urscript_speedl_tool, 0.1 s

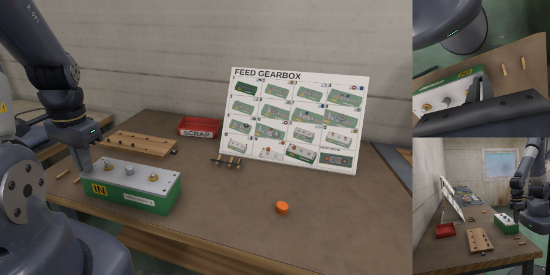R -287 310 409, 0 100 1, -94 0 35, 9. Base. Camera 394, 1 48 88, 100 -2 0

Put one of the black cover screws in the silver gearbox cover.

speedl(in_tool([0.001, 0.007, 0.001, -0.02, -0.02, 2.12]), a=5)
rq_move(255)
set_base([0.000, 0.000, 0.00])
